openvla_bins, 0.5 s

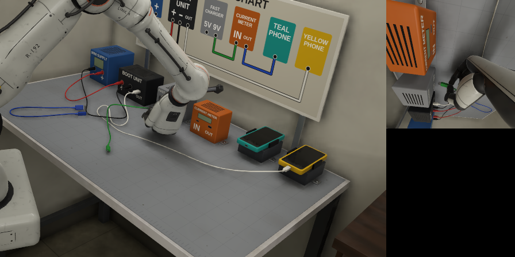R -112 -61 1497, -41 -25 88, -19 96 19, 0, tips 25 57 155, 26 77 157, 9 64 90, -14 61 81, -31 59 73. Base. Camera 674, 14 -89 -44

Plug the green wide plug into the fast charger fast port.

132 127 132 129 127 128 0 128 128 128 128 128 128 128 128 128 128 128 128 128 128 128 128 128 128
